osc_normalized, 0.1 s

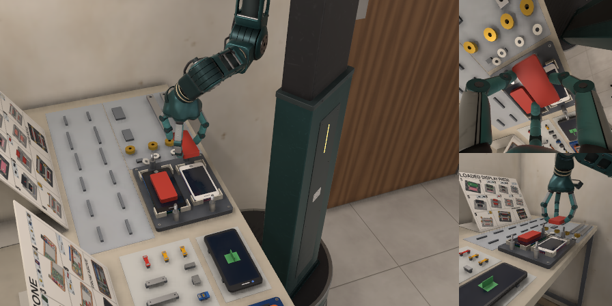R 94 294 105, 1 0 -100, -100 3 -1, 66, tips 0 -45 153, 30 17 153, -39 22 152. Base. Camera -661 1200 1030, 43 -64 -63, -82 -58 3

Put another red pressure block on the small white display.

[-0.102, 0.046, -0.073, -0.001, 0.000, -0.009, 0.30, 0.000, 0.000, 0.000, 0.000, 0.000, 0.000, 0.000, 0.000, 0.000, 0.000, 0.000, 0.000]
